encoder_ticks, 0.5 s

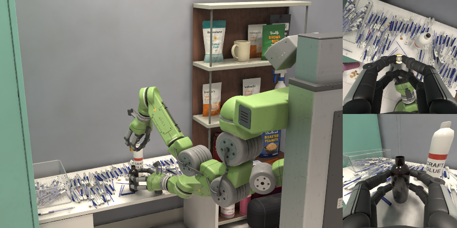R joints -53 31 22 31 83 21 -2, 609 383 60, 82 57 -9, 57 -82 1, 34, tips 18 -24 146, 18 26 146, -18 26 146, -18 -24 145. L joints 19 11 84 39 55 -141 145, 596 378 209, 40 13 -91, 34 -94 1, 4, tips 18 8 146, 18 -12 146, -18 -5 145, -18 5 145. Torso joints 180. Camera -1031 901 867, 88 -37 -29, -39 -92 -1
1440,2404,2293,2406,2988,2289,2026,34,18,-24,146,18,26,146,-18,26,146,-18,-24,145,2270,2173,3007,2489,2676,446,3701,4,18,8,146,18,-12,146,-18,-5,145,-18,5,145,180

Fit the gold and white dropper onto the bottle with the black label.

1440,2405,2293,2405,2989,2289,2026,19,18,10,129,18,-22,119,-18,-21,119,-18,21,120,2272,2134,2985,2526,2649,487,3671,0,18,-23,126,18,32,112,-18,36,112,-18,-36,112,180
